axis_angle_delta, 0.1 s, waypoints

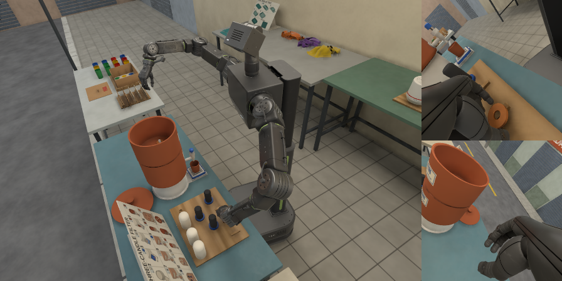R 520 -359 1185, 0 0 -100, 71 71 0, 22, tips 13 22 105, 20 57 105, 5 56 105, -8 34 56, -18 33 50. L 315 316 746, 0 0 -100, -8 100 0, 30, tips 12 -10 105, 12 -68 106, 5 -37 62, -8 -34 56, -18 -32 50. Base. Camera 456 964 1858, -13 -74 -66, -96 27 -11

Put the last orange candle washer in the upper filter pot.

right position: 0.0 0.0 0.0; rotation: 0.00 -0.45 0.89 0.2; gripper: 2.3; thumb: 0.0 -0.2 -0.1; index: 0.0 0.0 0.0; ring: 0.0 0.0 0.0; little: 0.0 0.0 -0.1
left position: 0.0 0.0 -0.2; rotation: 0.12 -0.16 0.98 0.6; gripper: 2.9; thumb: 0.0 -0.2 0.0; index: 0.0 0.2 0.0; middle: 0.0 0.0 -0.1; ring: 0.0 0.0 0.0; little: 0.0 -0.1 -0.1
base: 0.0 0.0 0.0
